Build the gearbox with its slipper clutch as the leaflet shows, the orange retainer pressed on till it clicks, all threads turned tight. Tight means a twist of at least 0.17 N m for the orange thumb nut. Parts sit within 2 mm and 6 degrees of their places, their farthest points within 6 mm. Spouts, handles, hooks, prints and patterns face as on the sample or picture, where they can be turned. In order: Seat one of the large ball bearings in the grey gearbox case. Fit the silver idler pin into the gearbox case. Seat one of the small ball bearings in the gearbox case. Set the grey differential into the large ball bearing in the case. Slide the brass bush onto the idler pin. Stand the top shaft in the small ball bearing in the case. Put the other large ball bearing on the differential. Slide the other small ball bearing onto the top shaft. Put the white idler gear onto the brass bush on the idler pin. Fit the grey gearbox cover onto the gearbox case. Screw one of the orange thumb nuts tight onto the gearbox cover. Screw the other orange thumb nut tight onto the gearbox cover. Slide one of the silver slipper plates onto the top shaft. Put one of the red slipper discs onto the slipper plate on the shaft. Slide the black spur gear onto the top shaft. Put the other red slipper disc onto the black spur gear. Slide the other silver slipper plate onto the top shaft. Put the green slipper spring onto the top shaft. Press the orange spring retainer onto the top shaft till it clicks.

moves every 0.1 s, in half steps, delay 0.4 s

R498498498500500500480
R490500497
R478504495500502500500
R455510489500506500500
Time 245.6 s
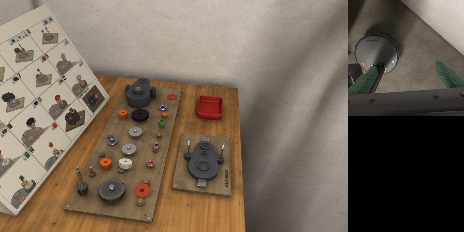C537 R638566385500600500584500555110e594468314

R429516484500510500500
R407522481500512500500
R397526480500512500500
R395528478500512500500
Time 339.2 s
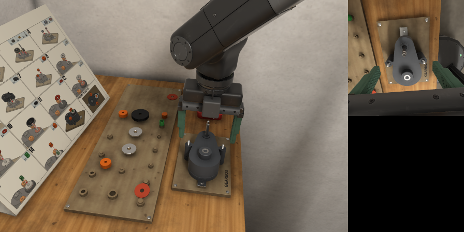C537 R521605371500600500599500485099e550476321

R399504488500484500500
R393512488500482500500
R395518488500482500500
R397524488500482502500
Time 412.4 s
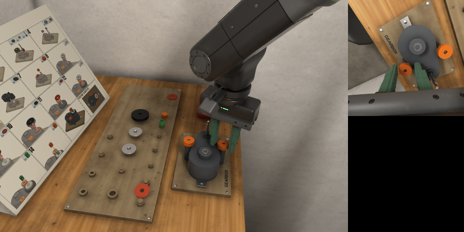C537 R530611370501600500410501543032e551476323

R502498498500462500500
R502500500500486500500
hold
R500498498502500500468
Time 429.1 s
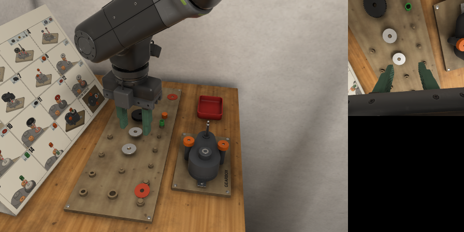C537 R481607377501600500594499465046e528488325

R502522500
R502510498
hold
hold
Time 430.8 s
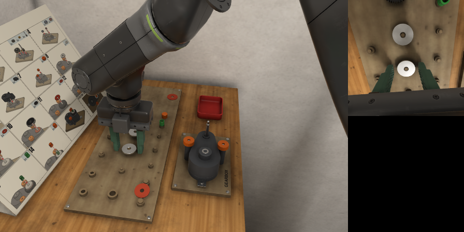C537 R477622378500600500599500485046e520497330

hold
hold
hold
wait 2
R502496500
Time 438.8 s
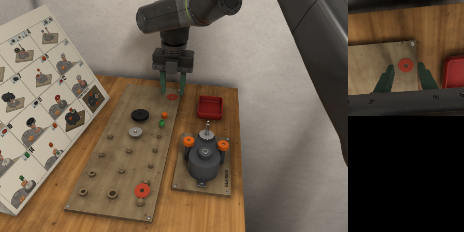C537 R503621436500600500599500485044e533514363

R500516498
R502510498
R502504498
hold
R500500498500500500478
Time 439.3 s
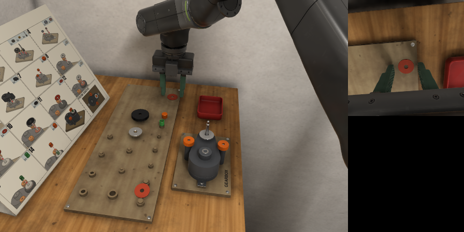C537 R503623436500600500599500485044e533515363

hold
hold
hold
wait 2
R500498498
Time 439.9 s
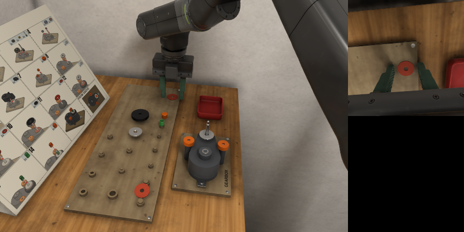C537 R503624436500600500599500485044e532516364

R500488498
R502474496
R507450488
R510434475
R517428453
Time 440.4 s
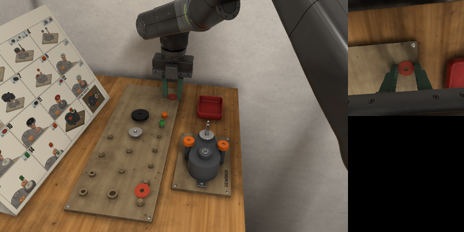C537 R503624436500600500599500485031e532516363

R524434431
R529446416
R529456410
R531466408
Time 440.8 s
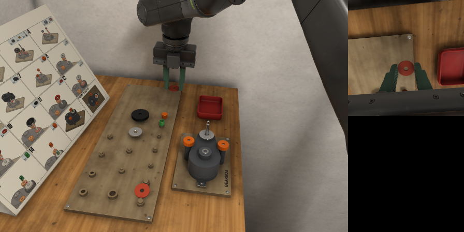C537 R504613433500600500599500485031e535509359

R534472406
R534478404
R534482404
R533488408
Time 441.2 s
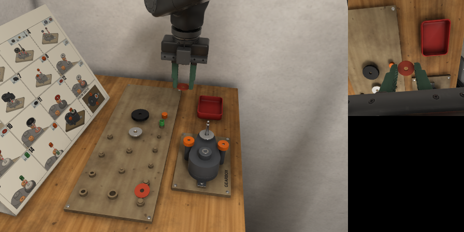C537 R510602415499600501599501485031e541493346

R529494416
R524502431
R519508449
R512514471
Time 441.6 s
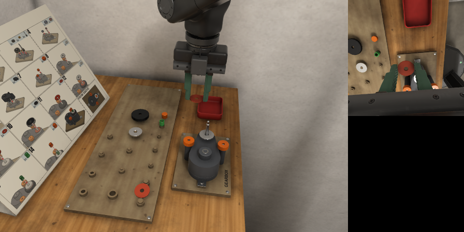C537 R517598394500600501599501485031e548481332

R505514486
R502510494
hold
hold
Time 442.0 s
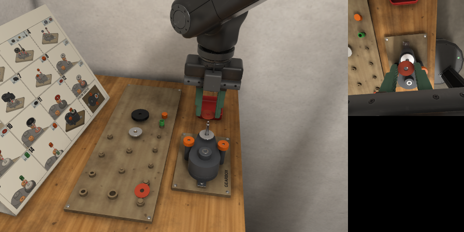C537 R522599381500600500599500485031e553475322

hold
R500500500
R500502500
R500504500
R502508500
R502514498
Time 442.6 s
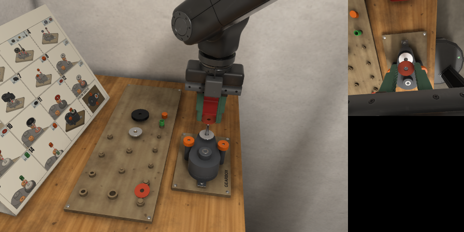C537 R522601380500600500599500485031e552475322

R502516498
R500518498
R500520498
R502520498
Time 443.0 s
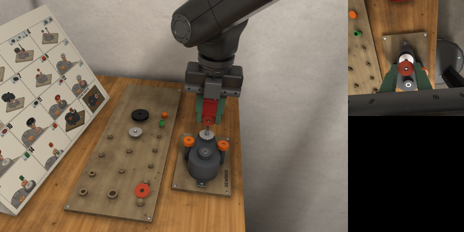C537 R522602380500600500599500485031e551476323

R502520498
R502518500
R502516498
R502512498
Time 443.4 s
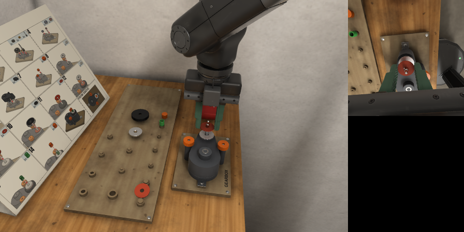C537 R522607380500600500599500485031e549478325

R500506498
hold
hold
R502500498
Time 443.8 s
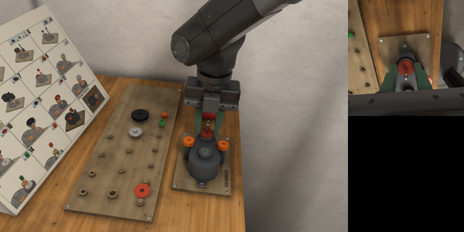C537 R522611380500600500599500485031e547479328

hold
R502498498500500500510
R502498498500500500508
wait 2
R500498500
R500486500
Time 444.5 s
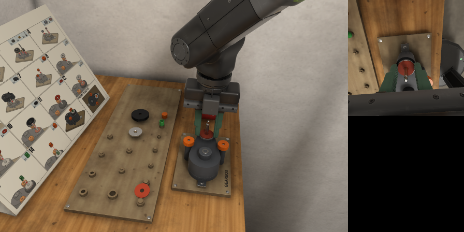C537 R522611380500600500599500485031e547480328

R502472498
R502452498
R500440500500500500518
R487448509
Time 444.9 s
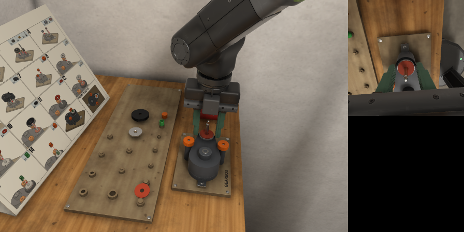C537 R522611380500600500599500485039e547479328

R471466520
R446484539
R425498554
R416508561
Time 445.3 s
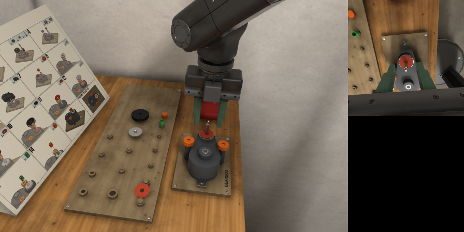C537 R522602380500600500599500485039e551476323

R414516563
R414524561
R416532559
R425542554
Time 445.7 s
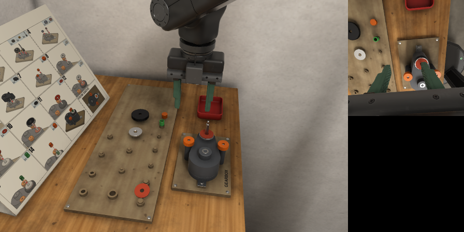C537 R511598388500600500599500485057e546479327

R435548546
R456550533
R475548519
R490536507
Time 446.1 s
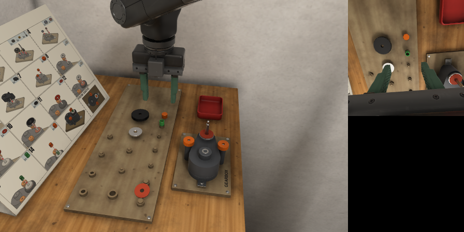C537 R492603402500600500599500485057e533491338

R498524502
R500510500
hold
hold
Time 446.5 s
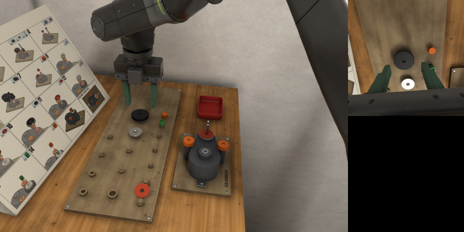C537 R481614410500600500599500485057e524504345

hold
R502506498
R502512498
R502516498
